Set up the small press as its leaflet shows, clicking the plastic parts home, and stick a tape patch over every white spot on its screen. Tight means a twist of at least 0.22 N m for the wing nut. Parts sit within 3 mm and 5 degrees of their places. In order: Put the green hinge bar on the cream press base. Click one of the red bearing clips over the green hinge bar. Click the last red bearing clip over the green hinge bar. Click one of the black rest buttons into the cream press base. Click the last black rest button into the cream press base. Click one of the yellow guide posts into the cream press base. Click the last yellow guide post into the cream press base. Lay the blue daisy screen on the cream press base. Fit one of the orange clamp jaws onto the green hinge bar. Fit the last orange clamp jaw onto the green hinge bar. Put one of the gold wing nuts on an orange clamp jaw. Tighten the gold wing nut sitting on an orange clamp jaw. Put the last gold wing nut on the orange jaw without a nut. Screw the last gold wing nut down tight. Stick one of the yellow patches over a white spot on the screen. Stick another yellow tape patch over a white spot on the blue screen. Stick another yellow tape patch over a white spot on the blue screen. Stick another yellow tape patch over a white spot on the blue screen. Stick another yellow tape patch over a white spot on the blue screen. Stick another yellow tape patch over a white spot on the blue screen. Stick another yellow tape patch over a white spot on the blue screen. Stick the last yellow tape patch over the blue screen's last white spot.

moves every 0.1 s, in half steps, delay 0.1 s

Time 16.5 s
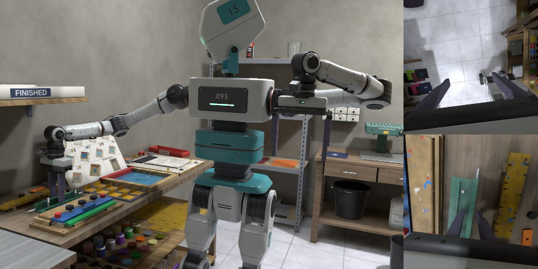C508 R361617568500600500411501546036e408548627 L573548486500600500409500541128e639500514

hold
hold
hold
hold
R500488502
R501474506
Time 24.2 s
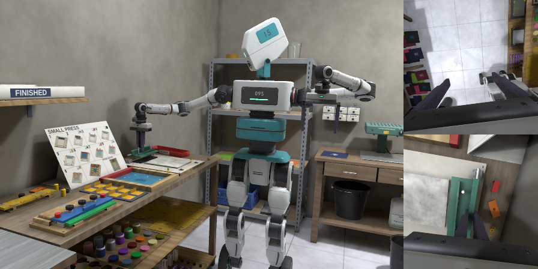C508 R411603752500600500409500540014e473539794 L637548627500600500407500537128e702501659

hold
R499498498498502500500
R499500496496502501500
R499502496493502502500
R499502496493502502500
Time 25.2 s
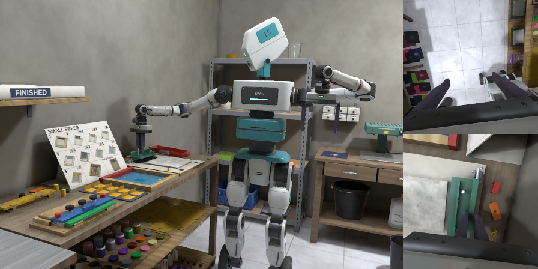C508 R411606751498600496409500542014e475542795 L637548627500600500407500537128e702501659

R503500505
R501502502
R500506500
R500506500502500499500
R500502498503500497500
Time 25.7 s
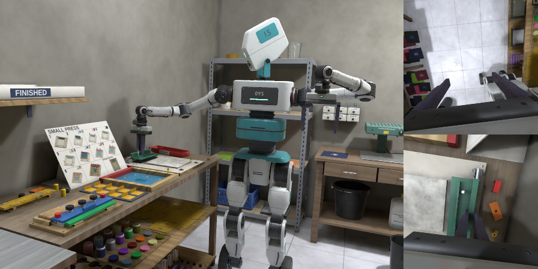C508 R411608751499600496409500542014e475542795 L637548627500600500407500537128e702501659

R500502498505500497500
R500502498
R500502498502500499500
R500500498
R500500498
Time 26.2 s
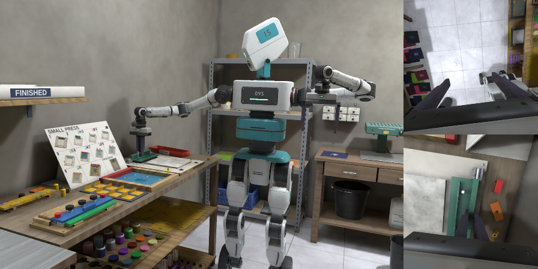C508 R411610751500600500409500542014e473541793 L637548627500600500407500537128e702501659

R500502500502502499500
R500504500
R500504498
R500506500
R502506500
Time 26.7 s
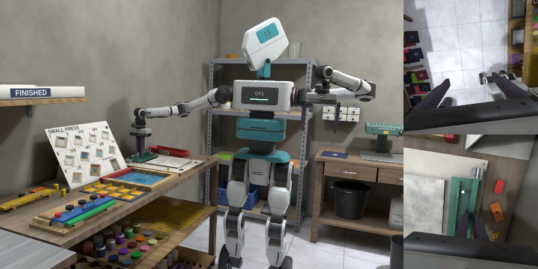C508 R411611751500600500409500542014e473541793 L637548627500600500407500537128e702501659

R500498500500500500500
hold
hold
R500498498
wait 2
R500500498500500500512
hold
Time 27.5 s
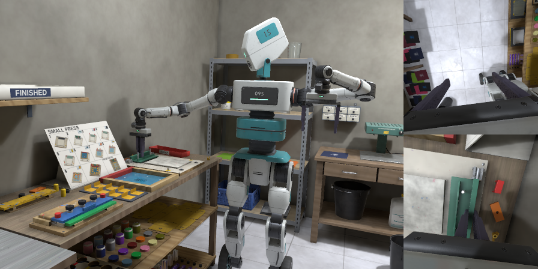C508 R411611751500600500409500542014e473541793 L637548627500600500407500537128e702501659

R500502498
hold
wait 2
R500498502
R500494500
R500492500
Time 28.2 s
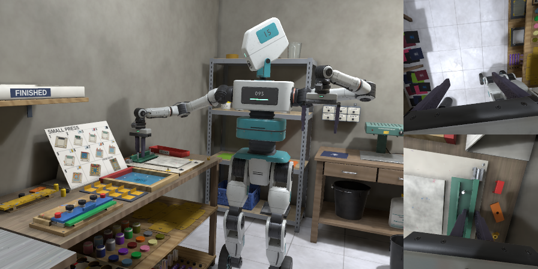C508 R411611751500600500409500542026e473541793 L637548627500600500407500537128e702501659

R500480500
R500464500502502499500
R495452497502510500500
R489444493503524505527
R479456486504542509500
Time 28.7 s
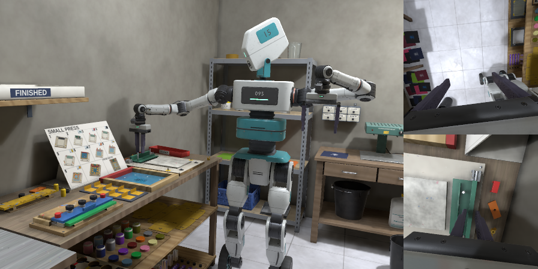C508 R410602750500600501412499548026e471538793 L637548627500600500407500537128e702501659

R469480482505560514500
R464496479502570517500
R464500479501572519500
R465498477499572520500
R463498476497572522500
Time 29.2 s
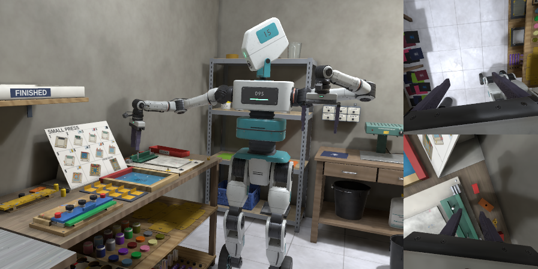C508 R401597745487599508456487589053e467533787 L637548627500600500407500537128e702501659

R463500476495572521500
R462500478492572523500e486492472
R464500479490570524500e491508471
R467506477490566524500e494518468
R472524481491554520500
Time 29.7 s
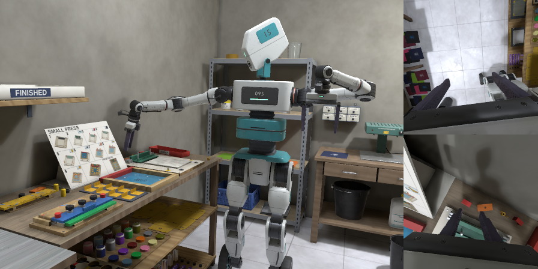C508 R391597739474595515525491596053e463533779 L637548627500600500407500537128e702501659

R481546487492536515500
R489550493496520509500
R497540497
R500524500
hold
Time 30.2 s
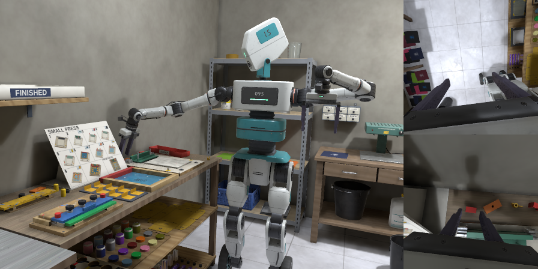C508 R387607736469593518548499588053e464539774 L637548627500600500407500537128e702501659

hold
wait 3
R500500502
hold
hold
R497512503
